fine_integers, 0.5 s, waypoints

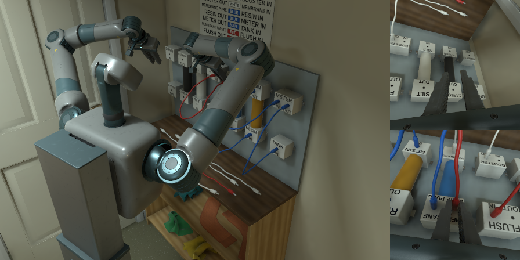R 687 -6 444, 63 -17 -76, 26 97 0, 14. L 587 313 497, 63 15 -76, -23 97 0, 24. Base. Camera -527 -753 1042, 68 52 -52, 59 -80 -2
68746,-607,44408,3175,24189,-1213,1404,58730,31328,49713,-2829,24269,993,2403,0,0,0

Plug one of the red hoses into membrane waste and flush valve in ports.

69946,-979,44433,3196,24055,-1193,0,58756,31341,49700,-2827,24274,995,2403,-5,1,0
